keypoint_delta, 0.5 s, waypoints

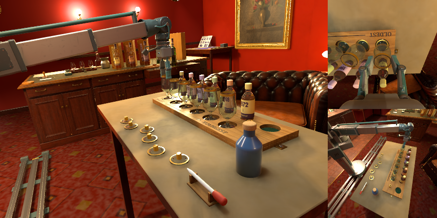R -6 171 1038, 0 100 0, -44 0 90, 45. Base. Camera 309, -3 31 95, 100 9 0

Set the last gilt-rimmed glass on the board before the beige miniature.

R500510500496500508504500492 B500500500
